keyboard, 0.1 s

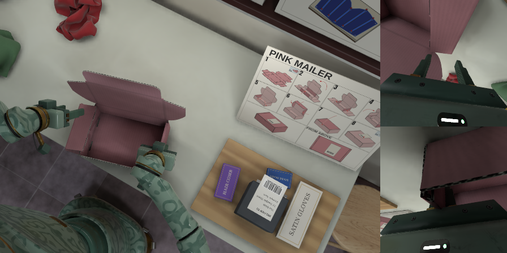R -104 1112 208, 11 88 47, -97 -1 24, 9. L -373 999 302, 35 84 42, -93 27 24, 58. Base. Camera 1135, -1 97 24, 100 1 0

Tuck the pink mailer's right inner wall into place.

R> x2
